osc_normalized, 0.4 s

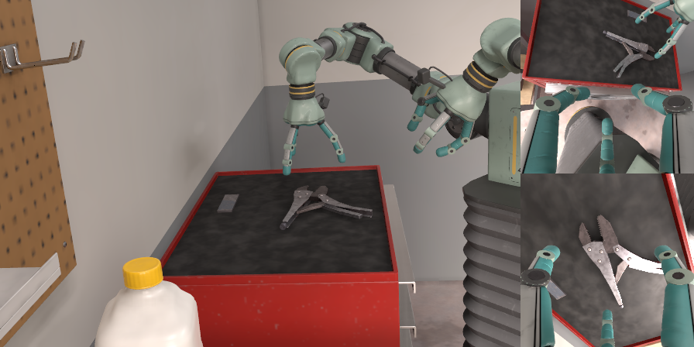R 335 -468 1071, -3 -3 -100, 27 96 -3, 142, tips 0 -82 147, 71 41 147, -71 41 147. L 307 -139 1156, 22 -58 -79, -22 -81 54, 65, tips 0 48 147, 32 -18 147, -32 -18 147. Camera 1328 678 1499, -57 -77 -29, -79 61 -8

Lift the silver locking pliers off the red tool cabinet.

[0.003, -0.005, -0.137, -0.011, -0.001, -0.064, -1.00, 0.000, 0.000, 0.000, 0.000, 0.000, 0.000, 0.000, 0.000, 0.000, -0.025, -0.077, -0.101, -0.128, -0.051, -0.030, 0.45, 0.000, -0.105, 0.001, -0.034, 0.019, 0.001, 0.034, 0.019, 0.001]
